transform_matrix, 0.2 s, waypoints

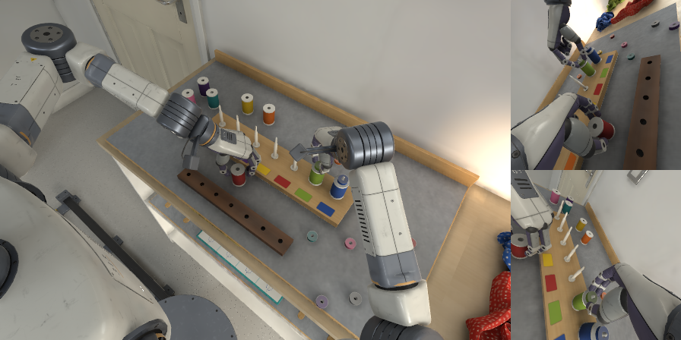R 574 -119 107, 2 0 -100, 71 71 1, 17, tips 15 30 124, 24 62 125, 7 61 125, -10 43 56, -22 42 51. L 460 46 56, 0 0 -100, -71 70 0, 41, tips 15 -19 125, 24 -74 126, 6 -75 125, -10 -40 66, -22 -39 60. Camera 167 -262 672, 43 37 -82, 63 -78 -2
right matrix: -0.707 0.707 0.016 0.574 0.707 0.707 0.000 -0.119 -0.011 0.012 -1.000 0.107; gripper: 0.017; thumb: 0.015 0.030 0.124; index: 0.024 0.062 0.125; middle: 0.007 0.061 0.125; ring: -0.010 0.043 0.056; little: -0.022 0.042 0.051
left matrix: -0.702 -0.712 0.002 0.460 -0.712 0.702 0.002 0.046 -0.003 0.000 -1.000 0.056; gripper: 0.041; thumb: 0.015 -0.019 0.125; index: 0.024 -0.074 0.126; middle: 0.006 -0.075 0.125; ring: -0.010 -0.040 0.066; little: -0.022 -0.039 0.060

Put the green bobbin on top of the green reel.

right matrix: -0.707 0.707 0.016 0.574 0.707 0.707 0.000 -0.119 -0.011 0.011 -1.000 0.108; gripper: 0.019; thumb: 0.015 0.028 0.124; index: 0.024 0.064 0.125; middle: 0.007 0.063 0.125; ring: -0.010 0.043 0.055; little: -0.021 0.041 0.052
left matrix: -0.702 -0.712 0.002 0.461 -0.712 0.702 0.002 0.046 -0.003 0.000 -1.000 0.056; gripper: 0.031; thumb: 0.015 -0.024 0.125; index: 0.024 -0.068 0.126; middle: 0.006 -0.070 0.125; little: -0.021 -0.039 0.060
